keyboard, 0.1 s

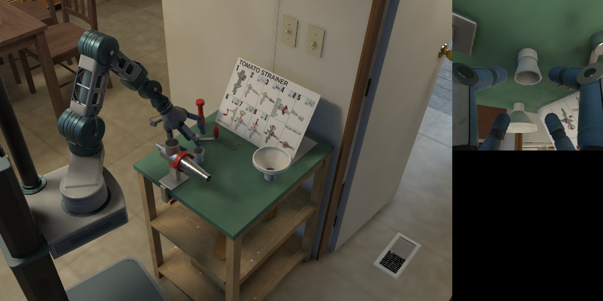R -126 1145 1376, 56 82 -11, 71 -41 57, 81, tips 0 -50 158, 50 0 158, 0 50 158, -50 0 158. Base. Camera 2031, 0 66 75, 100 0 0

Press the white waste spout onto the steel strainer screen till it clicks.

> f3 l1
